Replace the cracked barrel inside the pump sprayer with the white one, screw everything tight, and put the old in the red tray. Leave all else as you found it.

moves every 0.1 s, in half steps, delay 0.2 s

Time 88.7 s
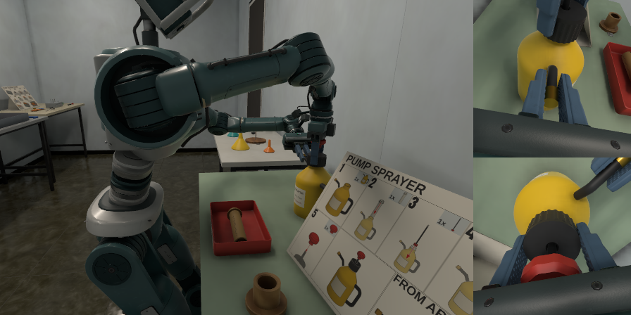C517 R564569464500600500565500576057e533493399 L563574485512542410401500487016e482553545

R500500500498526500500
R500500500498524500500
R500500500498522500500
R500500500498522500500
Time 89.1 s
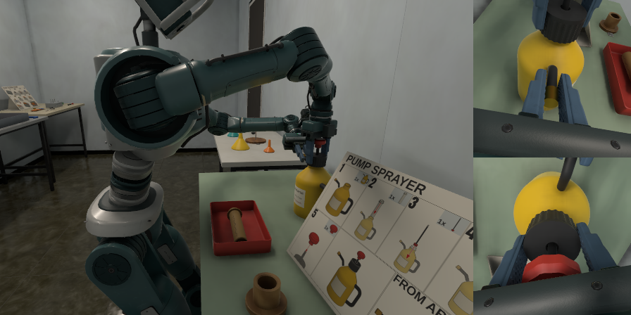C517 R565569464500600500585500552057e533492399 L563574485512542410401500487016e482553545

R500500500500522500500
R500500500500524500500
R500500500498526500500
R500500500498526500500
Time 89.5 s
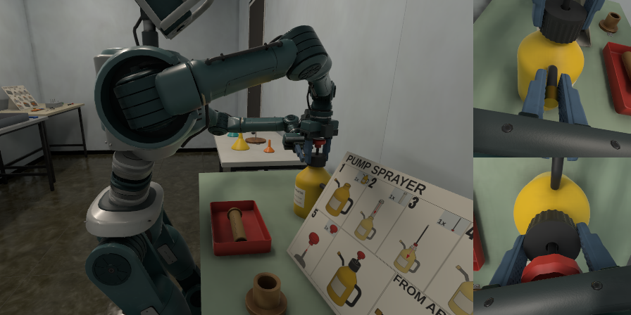C517 R564569464500600500592500538057e532492400 L563574485511542410401500488016e483553544

R502500500500522502500
R500500500500498500500 L500500500500500500500
hold
hold
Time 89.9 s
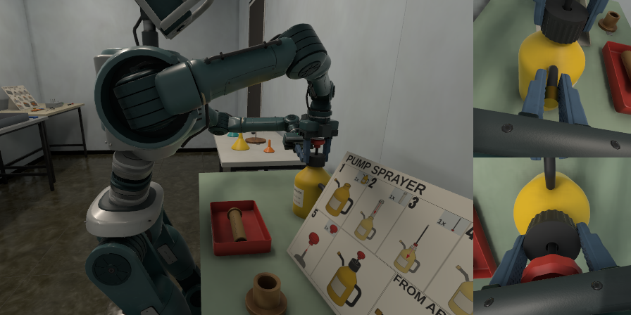C517 R564569464500600499596500528057e532491400 L563574485510543410401500489016e483553544

hold
hold
R500500500500496500516 L500500500500500500517
hold
hold
